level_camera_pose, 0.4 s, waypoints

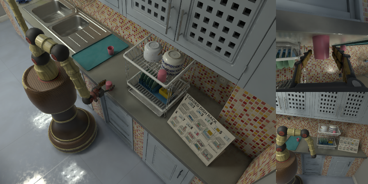R -247 1367 1145, 47 34 81, -87 0 50, 80. Base. Camera 1424, 0 79 61, 100 0 0
R438842536547534581413500550080 B500500500

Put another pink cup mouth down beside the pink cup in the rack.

R438839536538565566413500550080
